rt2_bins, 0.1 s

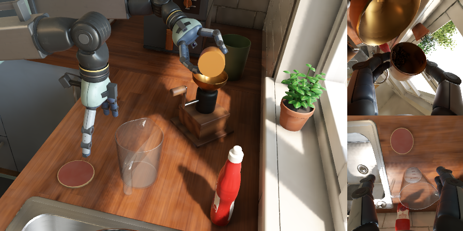R 683 -170 171, 0 0 -100, 0 100 0, 126, tips 0 -75 146, 12 74 147, -12 74 147. L 898 86 262, 71 -63 -30, 65 42 63, 64, tips 0 44 145, 12 -35 146, -12 -39 147. Camera 945 -722 693, -13 78 -62, 97 22 7

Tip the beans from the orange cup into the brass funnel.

0 128 128 128 128 128 128 0 128 128 128 128 128 128 128 128 128 128 129 128 120 130 129 156 128 128 128 128 128 128 128 128 128
